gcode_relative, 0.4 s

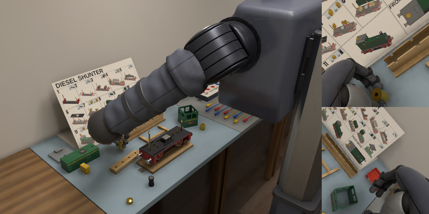R 439 -300 258, 0 1 -100, 94 34 0, 32, tips 15 24 124, 23 70 125, 6 70 125, -10 40 66, -21 39 60. L 553 89 39, 0 0 -100, -100 2 0, 16, tips 16 -29 124, 24 -62 126, 6 -60 126, -10 -40 58, -22 -41 52. Base. Camera -257 766 774, 58 -66 -48, -75 -66 0

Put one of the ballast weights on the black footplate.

T2 G91 G1 X-40.7 Y-44.1 Z38.1 A-0.1 B-0.1 C-2.8 S1.6
T2 M100 (thumb) 0.1 -3.0 -0.8
T2 M100 (index) -0.4 2.1 -1.0
T2 M100 (middle) -0.2 1.4 -0.3
T2 M100 (ring) 0.1 -1.1 -1.0
T2 M100 (little) -0.3 -1.0 -0.6
